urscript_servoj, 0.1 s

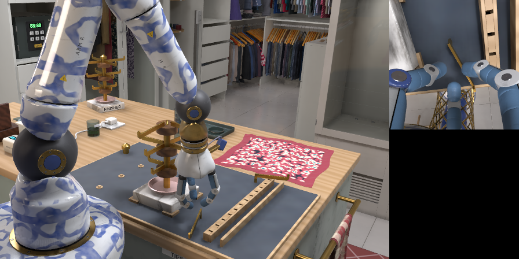R joints 26 12 -5 139 24 24 78, 358 -138 85, 19 6 -98, -64 -75 -17, 22, tips 0 -19 147, 16 10 147, -16 9 146. Torso joints 592. Base. Camera -376 -604 572, 79 51 -34, 55 -83 3
servoj([0.4604, 0.2009, -0.0926, 2.4225, 0.4194, 0.4239, 1.3656])
rq_move(216)
set_thumb([0.000, -0.019, 0.147])
set_index([0.016, 0.010, 0.147])
set_middle([-0.016, 0.009, 0.146])
set_torso([0.592])
set_base([0.000, 0.000, 0.0000])

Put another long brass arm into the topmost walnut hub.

servoj([0.5612, 0.2681, 0.0106, 2.4476, 0.4807, 0.3202, 1.3249])
set_thumb([0.000, -0.019, 0.146])
set_base([0.000, 0.000, -0.0002])
